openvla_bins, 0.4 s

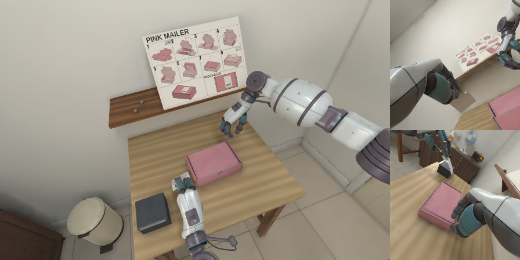R 185 12 833, 13 69 72, -94 31 -14, 14, tips 21 41 153, 30 75 154, 6 75 154. L -37 195 629, -26 -25 93, 24 92 32, 0, tips 22 -50 152, 30 -66 154, 6 -65 154. Base. Camera 1551, -11 -69 -71

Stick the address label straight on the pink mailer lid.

128 128 128 128 128 128 30 128 128 128 128 128 128 128 128 128 176 92 155 126 127 125 0 128 127 128 128 128 128 128 128 128 128 128 128
